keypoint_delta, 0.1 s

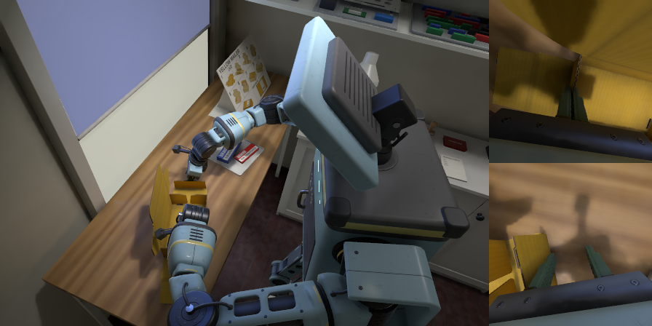R -145 968 774, -32 95 2, -5 -4 100, 55. L -127 945 451, -25 97 -2, -5 0 100, 2. Base. Camera 987, 6 74 67, 100 -8 0

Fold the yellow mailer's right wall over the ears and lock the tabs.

R499505495502501495500501504 L498506500504501496503502505 B500500500
